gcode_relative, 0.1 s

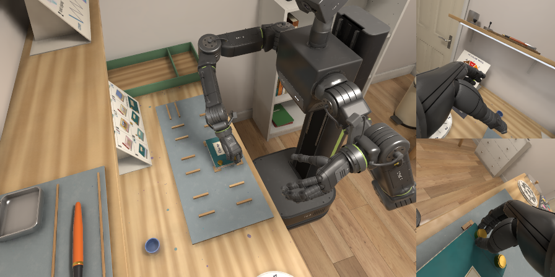R 406 121 43, 2 -2 -100, -28 96 -2, 13, tips 12 26 104, 20 51 105, 6 52 105, -8 34 51, -18 33 46. L 396 454 411, 72 -56 -41, -64 -76 -8, 81, tips 13 10 103, 18 -89 104, 3 -90 105, -11 -90 102, -24 -88 86. Base. Camera 637 735 946, -14 -63 -76, -95 30 -7

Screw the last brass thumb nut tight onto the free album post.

T1 G91 G1 X0.0 Y0.0 Z0.0 A0.0 B-0.2 C-5.6 S0.3
T1 M100 (little) 0.0 0.0 -1.0
